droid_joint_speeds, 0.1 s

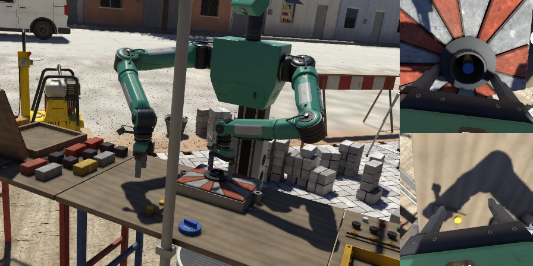R joints 87 30 -113 81 -89 65 -60, 656 -185 123, 1 0 -100, -93 -36 0, 91. L joints 67 22 -109 118 -123 77 80, 360 28 66, 1 0 -100, -40 -92 0, 110. Torso joints 810. Base. Camera 1891 610 748, -87 -39 -30, -44 89 9

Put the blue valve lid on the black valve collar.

[0.00, 0.00, 0.00, -0.01, 0.00, 0.00, -0.01, 0.17, 0.10, 0.03, 0.10, 0.14, 0.13, 0.11, 0.02, 0.00, 0.000, 0.000, 0.000, 0.00]
